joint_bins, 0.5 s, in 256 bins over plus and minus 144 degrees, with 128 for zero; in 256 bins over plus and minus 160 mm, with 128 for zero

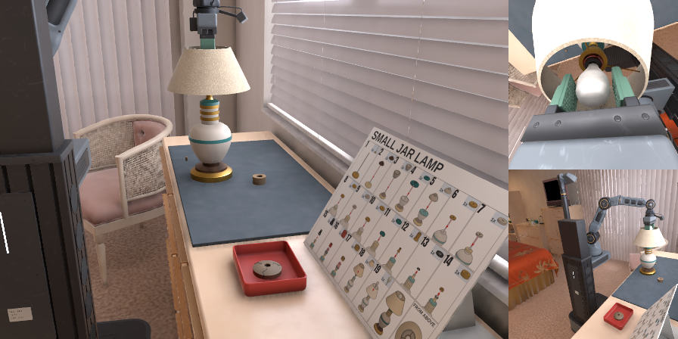R joints 68 21 81 0 78 -154, 240 -446 387, 0 0 -100, -100 7 0, 54. Torso joints 512. Base. Camera -1107 -350 498, 93 -16 -33, -17 -99 0

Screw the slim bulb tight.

128 128 128 128 128 122 109 128 128 128 128
